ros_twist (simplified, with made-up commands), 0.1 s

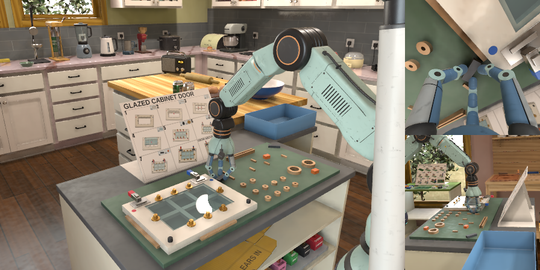R 547 -10 31, 1 1 -100, 96 28 1, 22, tips 0 -20 147, 16 10 147, -15 10 147. Base. Camera -227 728 586, 71 -60 -35, -64 -77 0

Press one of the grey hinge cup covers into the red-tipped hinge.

twist: {linear: {x: 0.000, y: 0.000, z: 0.000}, angular: {x: 0.00, y: 0.00, z: 0.00}}
gripper: {position: 0.019}
thumb: {thumb_x: 0.000, thumb_y: 0.000, thumb_z: 0.000}
index: {index_x: 0.000, index_y: 0.000, index_z: 0.000}
middle: {middle_x: 0.000, middle_y: 0.000, middle_z: 0.000}
cmd_vel: {linear: {x: 0.000, y: 0.000}, angular: {z: 0.00}}
